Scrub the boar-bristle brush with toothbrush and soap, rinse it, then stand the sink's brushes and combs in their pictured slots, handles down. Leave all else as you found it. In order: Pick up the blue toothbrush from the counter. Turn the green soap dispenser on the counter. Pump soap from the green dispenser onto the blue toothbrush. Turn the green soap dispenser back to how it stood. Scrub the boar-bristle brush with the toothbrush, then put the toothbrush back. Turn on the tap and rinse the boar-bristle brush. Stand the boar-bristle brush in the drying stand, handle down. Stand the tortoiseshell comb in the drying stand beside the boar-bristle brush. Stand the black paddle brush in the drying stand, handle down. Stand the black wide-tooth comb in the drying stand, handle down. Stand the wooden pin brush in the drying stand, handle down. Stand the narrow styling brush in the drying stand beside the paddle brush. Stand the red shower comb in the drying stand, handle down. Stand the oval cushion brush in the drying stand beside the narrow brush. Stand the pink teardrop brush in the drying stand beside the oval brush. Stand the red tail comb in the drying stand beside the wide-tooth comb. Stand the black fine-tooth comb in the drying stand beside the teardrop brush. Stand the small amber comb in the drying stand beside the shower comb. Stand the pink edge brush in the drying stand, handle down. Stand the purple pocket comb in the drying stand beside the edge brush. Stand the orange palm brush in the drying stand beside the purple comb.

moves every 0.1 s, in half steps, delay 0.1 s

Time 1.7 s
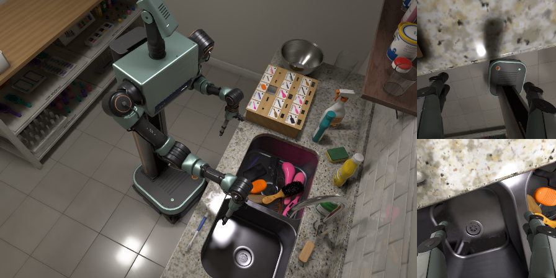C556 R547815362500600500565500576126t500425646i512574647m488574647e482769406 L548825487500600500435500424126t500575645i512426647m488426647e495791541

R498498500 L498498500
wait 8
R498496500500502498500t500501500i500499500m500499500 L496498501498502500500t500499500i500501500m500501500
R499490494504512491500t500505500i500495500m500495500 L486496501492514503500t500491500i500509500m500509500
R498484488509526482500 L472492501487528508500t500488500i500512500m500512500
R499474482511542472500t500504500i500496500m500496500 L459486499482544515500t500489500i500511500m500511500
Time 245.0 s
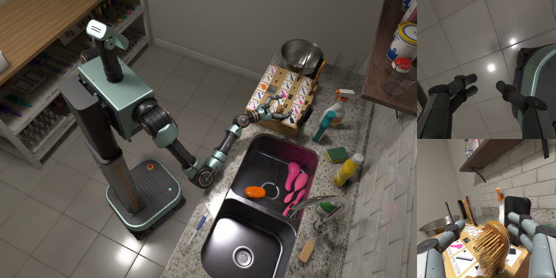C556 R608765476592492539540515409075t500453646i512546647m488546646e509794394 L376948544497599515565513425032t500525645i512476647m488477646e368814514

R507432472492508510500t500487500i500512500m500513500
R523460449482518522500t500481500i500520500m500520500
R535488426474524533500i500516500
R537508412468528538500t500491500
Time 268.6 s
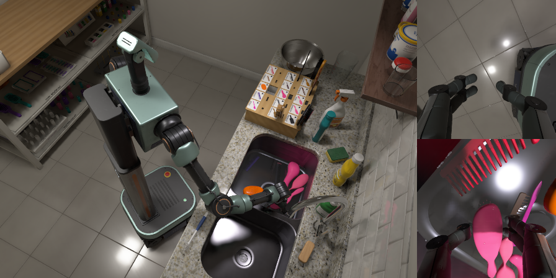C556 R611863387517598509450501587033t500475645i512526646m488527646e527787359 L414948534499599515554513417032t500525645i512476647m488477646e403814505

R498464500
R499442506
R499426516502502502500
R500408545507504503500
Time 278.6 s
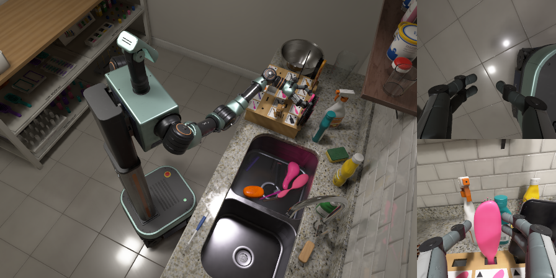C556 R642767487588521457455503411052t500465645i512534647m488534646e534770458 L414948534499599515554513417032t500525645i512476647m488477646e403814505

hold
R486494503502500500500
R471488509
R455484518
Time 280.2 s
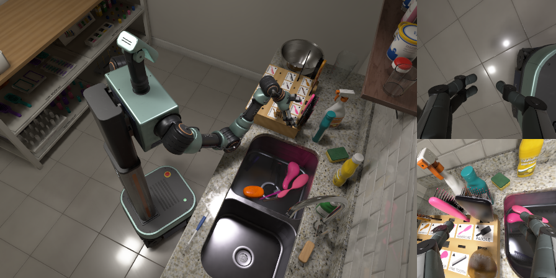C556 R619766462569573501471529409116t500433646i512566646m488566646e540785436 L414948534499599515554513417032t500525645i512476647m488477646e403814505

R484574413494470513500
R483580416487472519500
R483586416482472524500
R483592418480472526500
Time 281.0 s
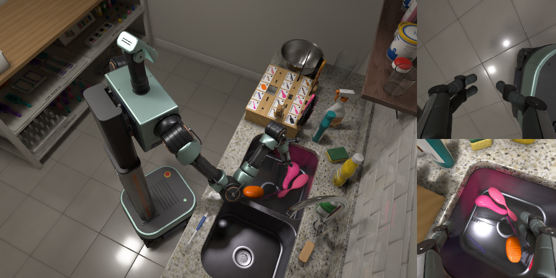C556 R612803427541591507505506400116t500433646i512566646m488566646e539788376 L414948534499599515554513417032t500525645i512476647m488477646e403814505

R475596417485478527500
R474594415487478527500
R474590415489480526500
R474578425492482522500
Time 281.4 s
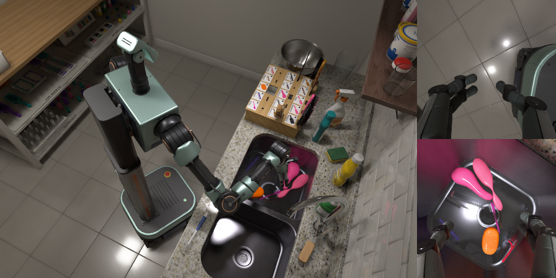C556 R607821412524597503518499402116t500433646i512566646m488566646e534782360 L414948534499599515554513417032t500525645i512476647m488477646e403814505

R479560443495486515500
R488530468497494509500
R494510489
R496498501
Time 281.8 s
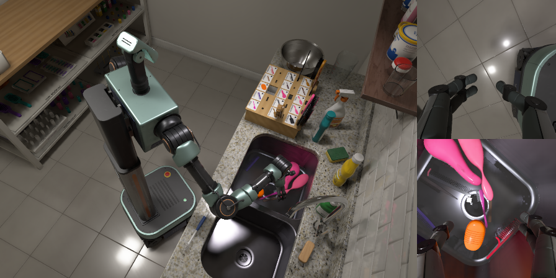C556 R603834400512599501528498404116t500433646i512566646m488566646e531778353 L414948534499599515554514417032t500525645i512476647m488477646e403814505

hold
hold
B496507500
B489520499
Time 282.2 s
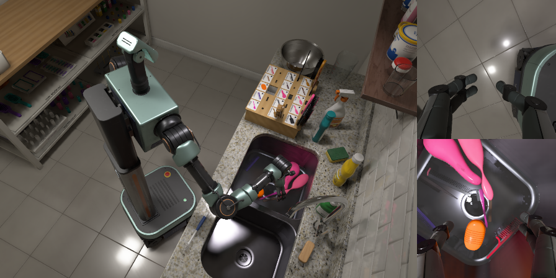C556 R603834400512599501528498404116t500433646i512566646m488566646e531778353 L414948534499599515554514417032t500525645i512476647m488477646e403814505

B481534499
B477542498
B478540499
B484530499
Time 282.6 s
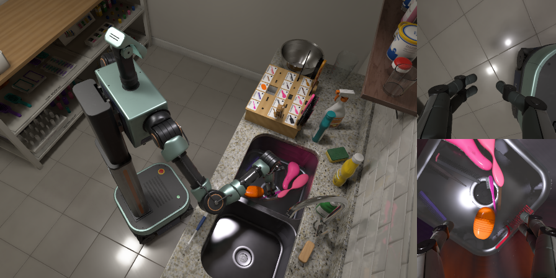C556 R588833406512599501527498404116t500433646i512566646m488566646e519778359 L400948541499599515554513417032t500525645i512476647m488477646e391814511

B493514500
hold
hold
hold
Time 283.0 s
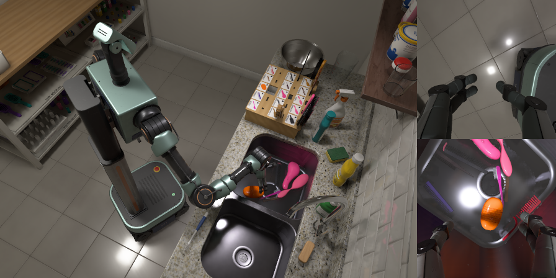C556 R583834409512599501527498404116t500433646i512566646m488566646e510778363 L394948544499599515554513417032t500525645i512476647m488477646e383814516

hold
hold
hold
hold
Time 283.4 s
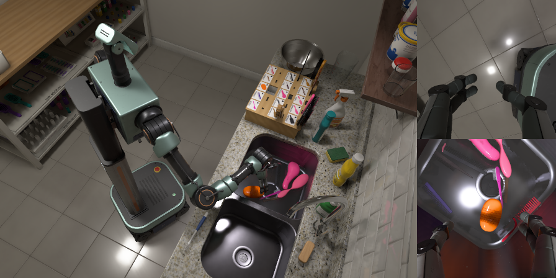C556 R583834409512599501527498404116t500433646i512566646m488566646e511778363 L395948544499599515554513417032t500525645i512476647m488477646e384814515

hold
hold
hold
R492512487499496504500
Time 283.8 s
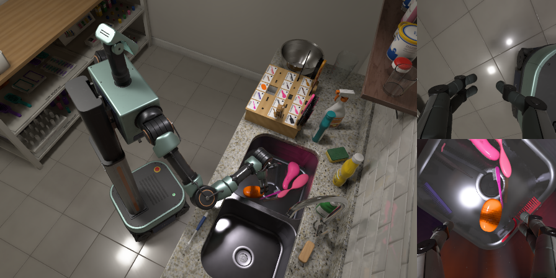C556 R583834409512599501527498404116t500433646i512566646m488566646e511778363 L395948544499599515554514417032t500525645i512476647m488477646e383814515

R486530470497494509500
R479550451498490511500
R477558443498488513500
R478552447498488513500
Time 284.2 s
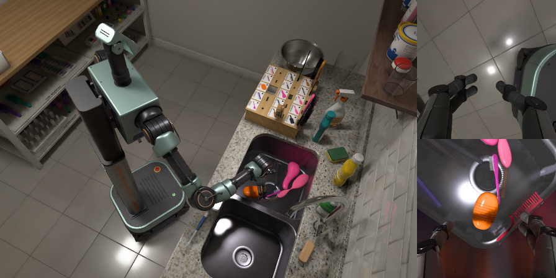C556 R580842402506600500532499405116t500433646i512566646m488566646e509777361 L395948544499599515554513417032t500525645i512476647m488477646e383814515

R481538461499492508500
R488520478499496504500
hold
hold
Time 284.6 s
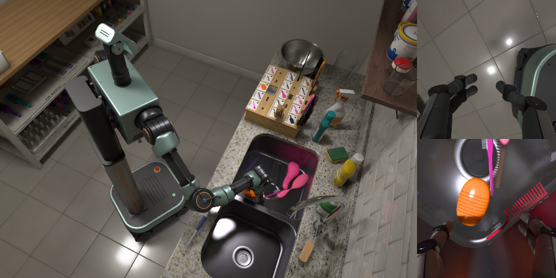C556 R577849395500600500537500407116t500433646i512566646m488566646e507777359 L395948544499599515554514417032t500525645i512476647m488477646e383814515

hold
hold
hold
R499498504
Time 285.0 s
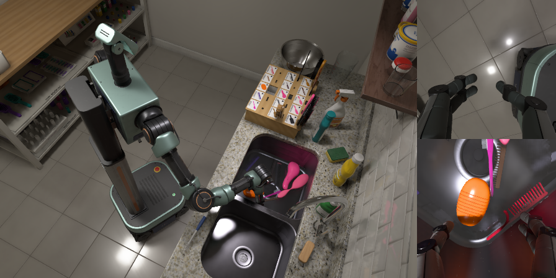C556 R577849395500600500537500407116t500433646i512566646m488566646e507777359 L395948544499599515554513417032t500525645i512476647m488477646e383814515

hold
hold
hold
hold
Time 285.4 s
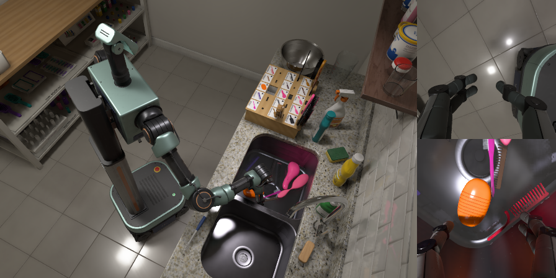C556 R577849396500600500537500407116t500433646i512566646m488566646e507778360 L395948544499599515554513417032t500525645i512476647m488477646e383814515

R504498497500510500500
R511498494500522500500
R521500492500534500500
R526502489500542498500
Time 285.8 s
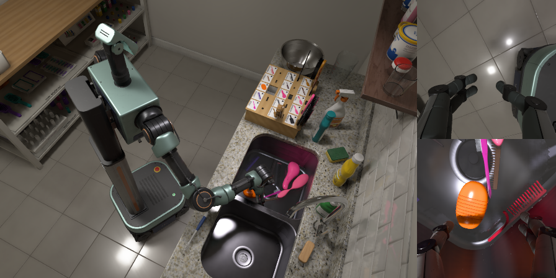C556 R579849395500600500528500404116t500433646i512566646m488566646e508778360 L395948544499599515554513417032t500525645i512476647m488477646e383814515

R528502489500548498500
R530502488500550498500
R529502491500548500500
R528502489500548500500
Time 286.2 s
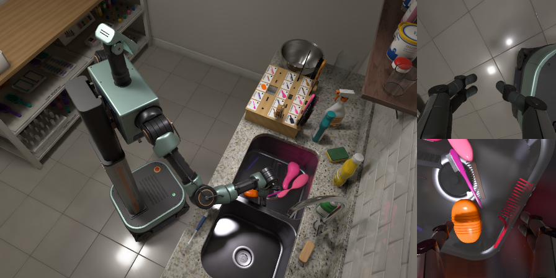C556 R585850392500600500494500400116t500433646i512566646m488566647e510781365 L395948544499599515554513417032t500525645i512476647m488477646e383814515

R530502486500548500500
R528504487500546498500
R523518490500538498500
R515534493500526498500m500501500
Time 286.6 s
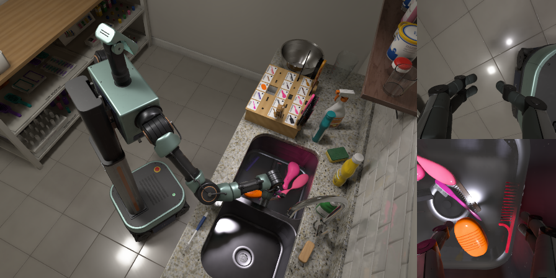C556 R591851390500600500462500408116t500433646i512566646m488565647e514783371 L395948544499599515554513417032t500525645i512476647m488477646e383814515

R506544497500514500500
R500542500
R501530506
R504516511
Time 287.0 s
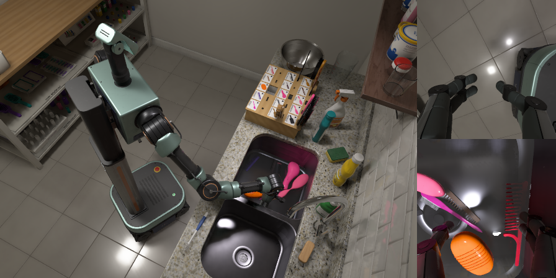C556 R593860389499600500454500411116t500433646i512566647m488566647e516786377 L395948544499599515554513417032t500525645i512476647m488477646e383814515

R507504517
R508498521t500504500i500496500m500496500
R511496525t500512500i500488500m500488500
R511498526t500510499i500488500m500488500
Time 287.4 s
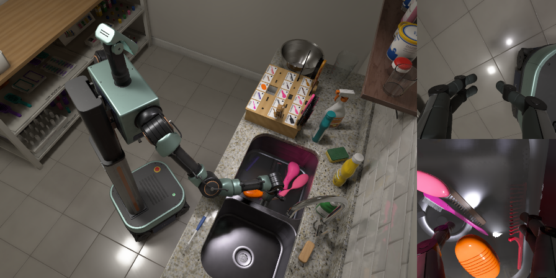C556 R595862393500600500454500411108t500438646i512563647m488564647e517788381 L395948544499599515554513417032t500525645i512476647m488477646e383814515

R508500523i500488500m500488500
R508498519t500503500i500488500m500488500
R504486511t500501500i500488500m500488500
R501474506t500501500i500488500m500488500
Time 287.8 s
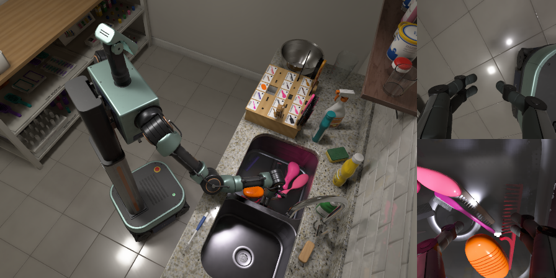C556 R597861396500600500454500411078t500453645i512548647m488548647e519788385 L395948544499599515554513417032t500525645i512476647m488477646e384814515

R499456496t500504500i500488500m500488500
R498448488t500508500i500495500m500495500
R497450474t500509500i500495500m500495500
R498462466t500509500m500497500
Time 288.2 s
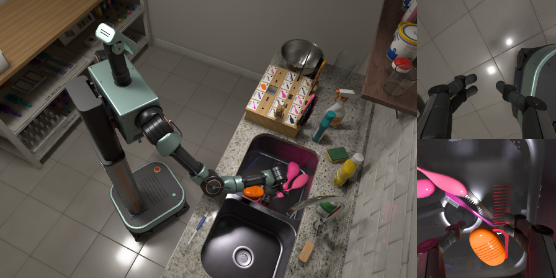C556 R597853396500600500454500411063t500456646i512537647m488537647e519786382 L395948544499599515554513417032t500525645i512476647m488477646e383814515

R499476474t500502500i500496500m500496500
Rt500509499i500491499m500490499
Rt500503500i500498500m500498500
Rt500511498i500494499m500494499
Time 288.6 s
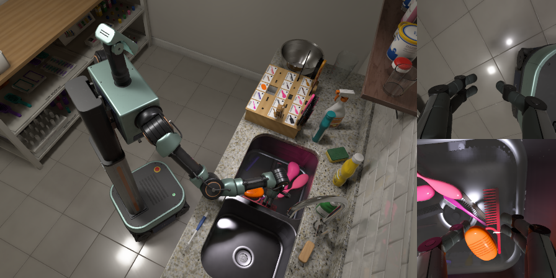C556 R597849391500600500454500411048t500465645i512530646m488531646e519783378 L395948544499599515554514417032t500525645i512476647m488477646e383814515

Rt500499500i500504500m500504500
hold
Rt500496501
hold
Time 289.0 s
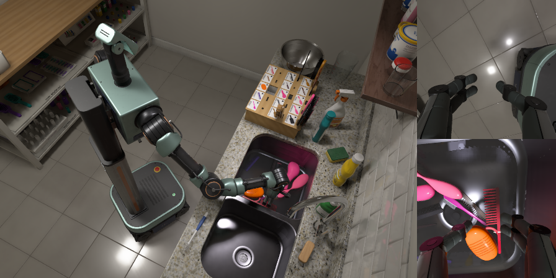C556 R597849391500600500454500411049t500466645i512532646m488533646e519783378 L395948544499599515554514417032t500525645i512476647m488477646e383814515

hold
R498504488500498500500
R498512478500496500500
R496530478500496500500
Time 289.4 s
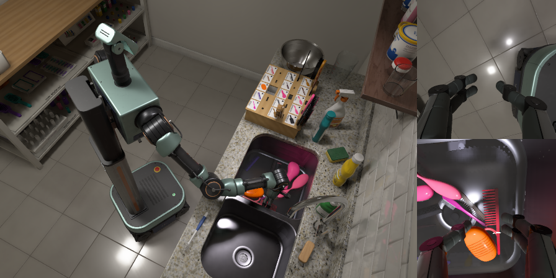C556 R597850390500600500455500411051t500465645i512534646m488534646e519783378 L395948544499599515554513417032t500525645i512476647m488477646e383814515

R496544487
R497546496500498498500
R500534500
R498522500
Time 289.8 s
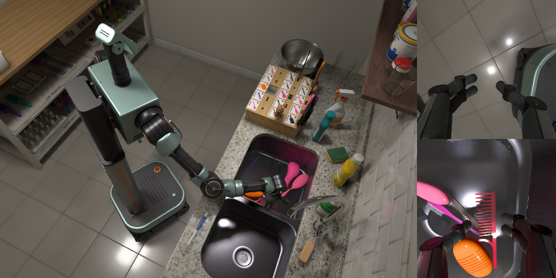C556 R597859387500600500456500410051t500465645i512534646m488534646e519785380 L395948544499599515554514417032t500525645i512476647m488477646e383814515

R498514500
hold
hold
hold
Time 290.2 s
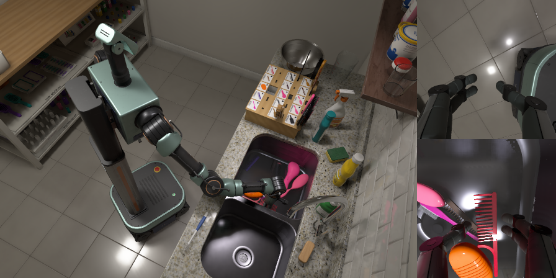C556 R597862388500600500456500410051t500465645i512534646m488534646e519786382 L395948544499599515554514417032t500525645i512476647m488477646e383814515

Rt500505500i500495500m500495500
hold
Rt500505500
Rt500505500i500496500m500496500
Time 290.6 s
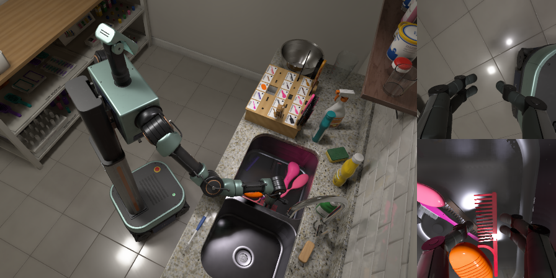C556 R597862388500600500456500410043t500469645i512530646m488530646e519786382 L395948544499599515554513417032t500525645i512476647m488477646e383814515

Rt500505500i500496500m500496500
Rt500505500i500496500m500496500
Rt500505500i500496500m500496500
Rt500501500i500496500m500496500
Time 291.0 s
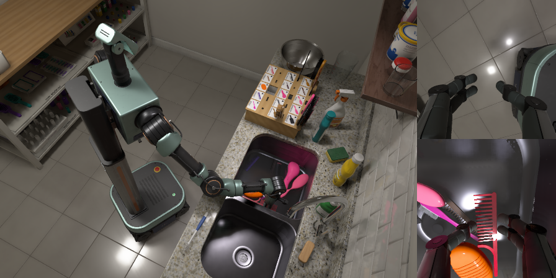C556 R597862388500600500456500410034t500474646i512526646m488526646e519786382 L395948544499599515554513417032t500525645i512476647m488477646e383814515

Rt500503499i500498500m500498500
R498498500t500509498i500494499m500494499
Rt500514496i500491498m500491498
Rt500515495i500490497m500490497
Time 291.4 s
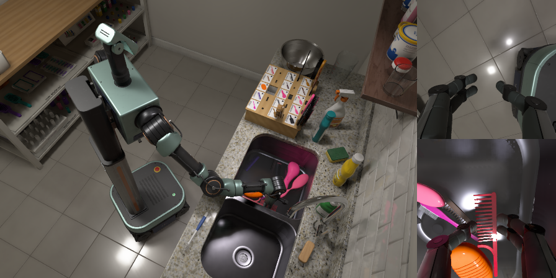C556 R597862387500600500456500410032t500475646i512525647m488525647e519786382 L395948544499599515554513417032t500525645i512476647m488477646e383814515

Ri500489497m500489497
hold
hold
R502496498
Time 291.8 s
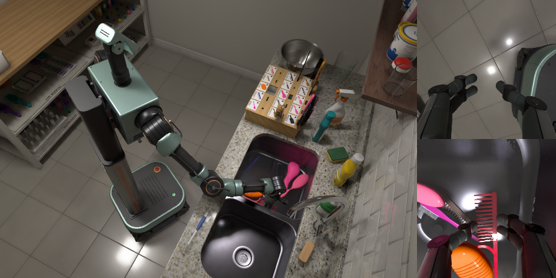C556 R597862387500600500456500410031t500476645i512525647m488525647e519786382 L395948544499599515554513417032t500525645i512476647m488477646e383814515

R505492495
R508486490
R510478488
R507458493
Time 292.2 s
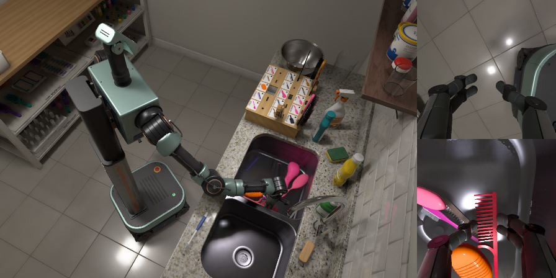C556 R598860386500600500456500410031t500476645i512525647m488525647e520785382 L395948544499599515554513417032t500525645i512476647m488477646e383814515

R504436499
R518408511495500497500
R537386522491502494500
R548370532488502488500
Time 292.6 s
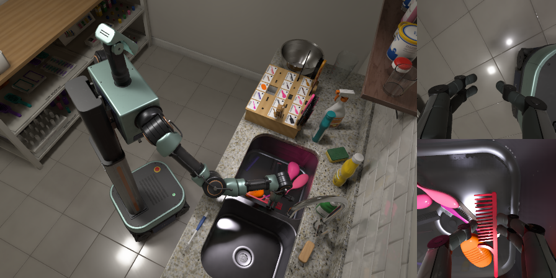C556 R602846387502600498456499410031t500476645i512525647m488525647e521782379 L395948544499599515554514417032t500525645i512476647m488477646e383814515

R547368532487502486500
R544368531489504484500
R542366531489506482500
R538368532488506480500
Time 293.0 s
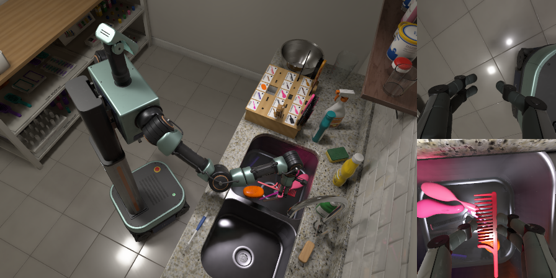C556 R612819393512599489454496411031t500476645i512525647m488525647e528776383 L395948544499599515554514417032t500525645i512476647m488477646e383814515

R537364534490506477500
R532364533489506475500
R532362531489506474500
R528366531491506471500
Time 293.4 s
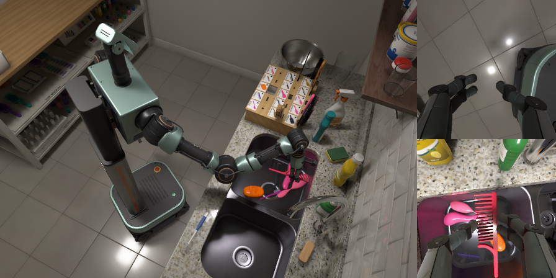C556 R621792399527594481449497414031t500476645i512525647m488525647e534771391 L395948544499599515554514417032t500525645i512476647m488477646e383814515

R524364532493508471500
R520364531493508471500
R516364532493510471500
R510364533494510469500
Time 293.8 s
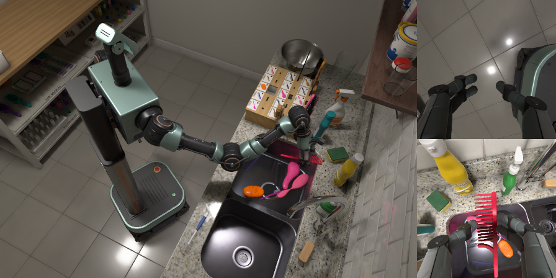C556 R627764405544586473445503417031t500476645i512525647m488525647e540763401 L395948544499599515554514417032t500525645i512476647m488477646e383814515

R506368531495510470500
R501386526495508474500
R498416521497506482500
R498450511498504490500
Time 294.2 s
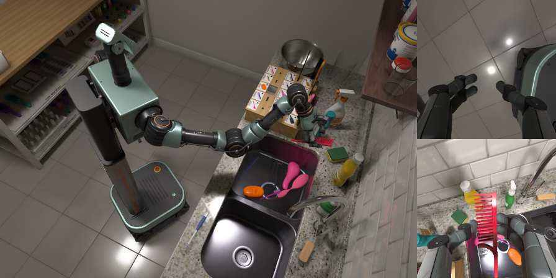C556 R628739411557575467440511420031t500476645i512525647m488525647e544755413 L395948544499599515554513417032t500525645i512476647m488477646e383814515

R498480502499502496500
hold
hold
hold
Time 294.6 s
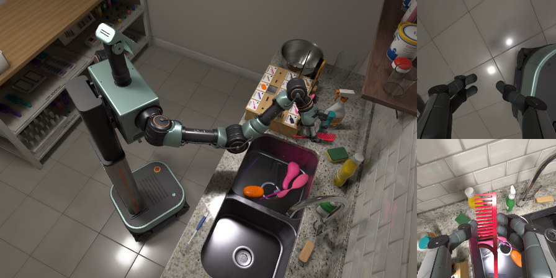C556 R629735412559573466440512421031t500476645i512525647m488525647e544752417 L395948544499599515554513417032t500525645i512476647m488477646e383814515

hold
hold
R496498499
hold
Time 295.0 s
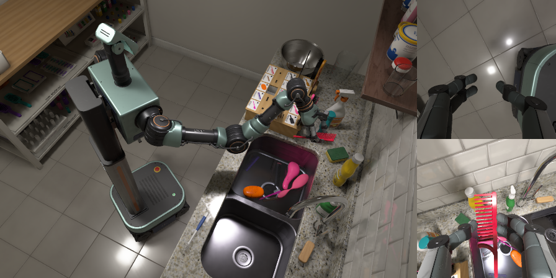C556 R629735412559573466440512421031t500476645i512525647m488525647e544752416 L395948544499599515554513417032t500525645i512476647m488477646e383814515

hold
hold
B503502504
B510507516
